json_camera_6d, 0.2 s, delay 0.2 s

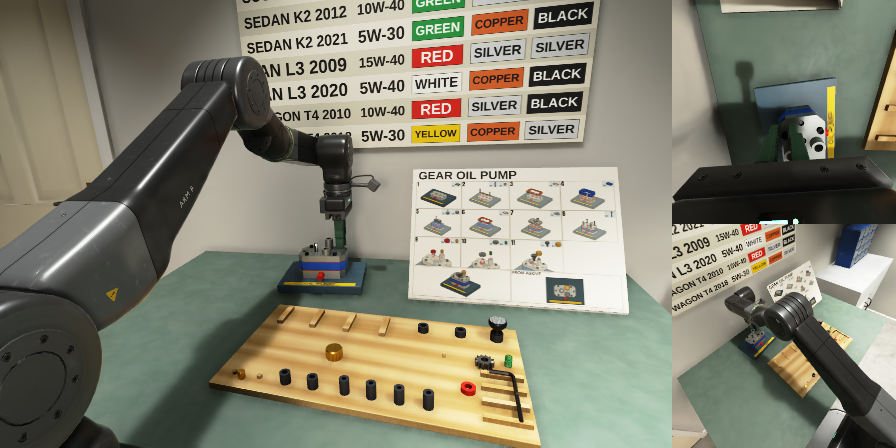R 12 45 966, 5 96 28, -20 29 -94, 14. Base. Camera 410, -5 -96 -28
{"arm": {"position": [0.012, 0.045, 0.966], "rotation": [0.979, 0.008, -0.202, -0.196, 0.286, -0.938], "gripper": 0.014}, "base": [0.000, 0.000, 0.000]}

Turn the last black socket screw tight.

{"arm": {"position": [0.011, 0.043, 0.971], "rotation": [0.713, -0.230, 0.662, 0.699, 0.163, -0.696], "gripper": 0.014}, "base": [0.000, 0.000, 0.000]}
